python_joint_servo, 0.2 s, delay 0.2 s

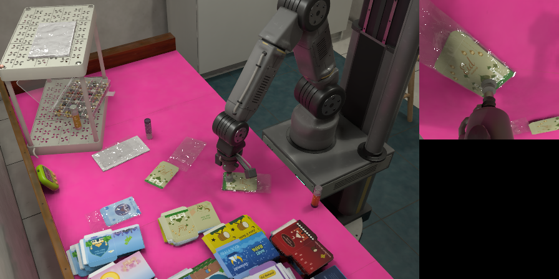R joints 2 14 11 130 -4 37 -97, 405 53 1, -1 0 -100, 94 34 -1, 40. Torso joints 268. Base. Camera 880 796 953, -36 -65 -67, -87 49 0
arm.servo_j([0.028, 0.252, 0.194, 2.266, -0.078, 0.637, -1.696])
arm.gripper.move(0.040)
torso.move(0.268)
base.move(0.000, 0.000, 0.000)

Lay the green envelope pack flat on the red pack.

arm.servo_j([0.037, 0.219, 0.195, 2.232, -0.063, 0.702, -1.698])
